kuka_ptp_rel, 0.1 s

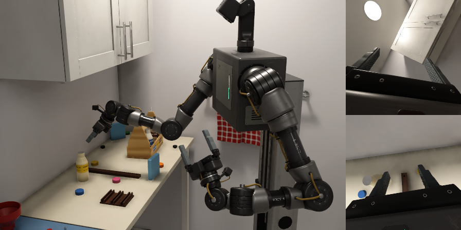R joints 33 0 17 82 31 -70 149, 688 -443 181, 61 -22 -77, -34 -94 0, 70. L joints -25 22 9 121 -31 63 111, 303 238 379, 26 -59 77, 56 -55 -62, 110. Torso joints 935. Base. Camera 556 1429 824, -15 -95 -28, -99 16 -1

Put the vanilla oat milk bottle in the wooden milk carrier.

R: PTP_REL {A1 1.25, A2 -1.20, A3 -2.04, A4 -1.98, A5 2.90, A6 1.46, A7 -0.62}
L: PTP_REL {A1 -0.01, A2 -0.01, A3 -0.03, A4 0.05, A5 0.00, A6 -0.05, A7 -0.03}
